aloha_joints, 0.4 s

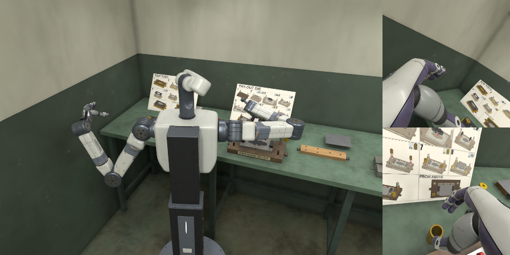R joints 64 71 -69 114 37 -82 107, 567 -401 122, 29 11 -95, 55 -83 7, 54, tips 15 12 124, 24 81 125, 7 82 126, -10 40 66, -21 39 60. L joints -5 30 95 131 90 -88 49, 269 519 354, 84 -49 -23, -54 -79 -28, 96, tips 15 12 123, 21 -106 124, 4 -106 125, -13 -107 122, -28 -104 102. Torso joints 696. Base. Camera -1170 -144 1075, 86 9 -50, 9 -100 -3
[-0.092, 0.520, 1.655, 2.278, 1.570, -1.538, 0.860, 1.00, 0.015, 0.012, 0.123, 0.021, -0.106, 0.124, 0.004, -0.106, 0.125, -0.013, -0.107, 0.122, -0.028, -0.104, 0.102, 1.118, 1.241, -1.200, 1.991, 0.654, -1.424, 1.867, 0.56, 0.015, 0.012, 0.124, 0.024, 0.081, 0.125, 0.007, 0.082, 0.126, -0.010, 0.040, 0.066, -0.021, 0.039, 0.060, 0.696, 0.000, 0.000, 0.000]

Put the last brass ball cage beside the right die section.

[-0.091, 0.520, 1.654, 2.279, 1.570, -1.537, 0.860, 1.00, 0.015, 0.012, 0.123, 0.021, -0.106, 0.124, 0.004, -0.106, 0.125, -0.013, -0.107, 0.122, -0.028, -0.104, 0.102, 1.068, 1.229, -1.219, 1.968, 0.603, -1.391, 1.912, 0.57, 0.015, 0.012, 0.124, 0.024, 0.081, 0.125, 0.006, 0.082, 0.126, -0.010, 0.040, 0.066, -0.021, 0.039, 0.060, 0.696, 0.000, 0.000, 0.000]
